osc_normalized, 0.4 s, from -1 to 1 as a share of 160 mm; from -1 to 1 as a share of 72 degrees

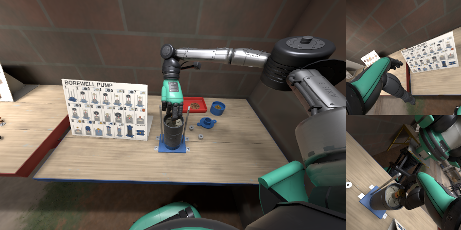R 432 -158 970, -3 8 -100, -98 17 4, 17, tips 15 31 124, 24 64 125, 6 63 124, -10 40 63, -21 39 57. L 427 247 1210, 0 0 -100, -100 0 0, 96, tips 15 12 123, 21 -106 124, 4 -106 125, -13 -107 122, -28 -104 102. Base. Head -20 40. Camera 129 -29 1309, 64 -26 -72, -34 -94 4

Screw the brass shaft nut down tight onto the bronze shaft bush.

[-0.008, 0.010, -0.005, -0.003, 0.000, -0.660, 0.95, 0.000, 0.000, 0.000, 0.002, -0.008, -0.007, 0.003, -0.008, 0.003, 0.001, -0.001, -0.027, 0.000, 0.006, -0.011, 0.000, 0.000, 0.000, 0.000, 0.000, 0.000, -1.00, 0.000, 0.000, 0.000, 0.000, 0.000, 0.000, 0.000, 0.000, 0.000, 0.000, 0.000, 0.000, 0.000, 0.000, 0.000, 0.000, 0.000, 0.000, 0.000, 0.000]
